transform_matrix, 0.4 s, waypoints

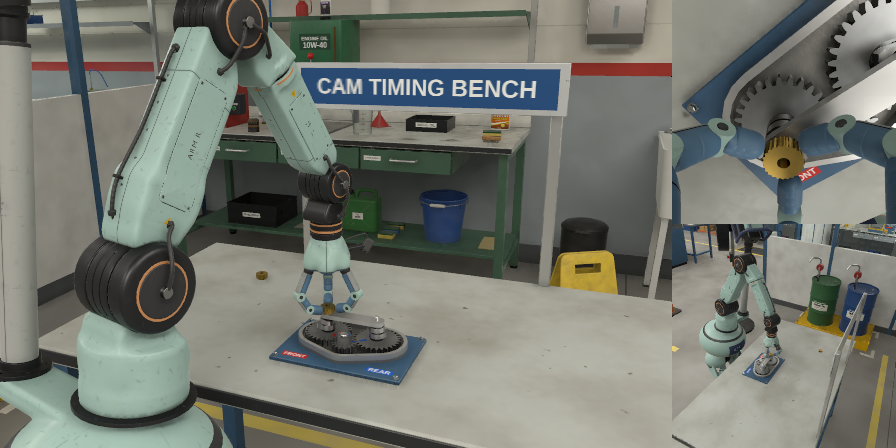R 378 -12 68, 0 0 -100, -80 -59 0, 30, tips 0 -23 132, 21 8 132, -17 15 132. Base. Camera -507 -695 581, 77 57 -29, 59 -80 -2
matrix: 0.594 -0.805 0.000 0.378 -0.805 -0.594 0.002 -0.012 -0.002 -0.001 -1.000 0.068; gripper: 0.030; thumb: 0.000 -0.023 0.132; index: 0.021 0.008 0.132; middle: -0.017 0.015 0.132
base: 0.000 0.000 0.000

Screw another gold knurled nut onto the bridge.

matrix: 0.592 -0.806 0.000 0.377 -0.806 -0.592 0.002 -0.012 -0.002 -0.002 -1.000 0.071; gripper: 0.046; thumb: 0.000 -0.032 0.133; index: 0.028 0.014 0.132; middle: -0.027 0.016 0.133
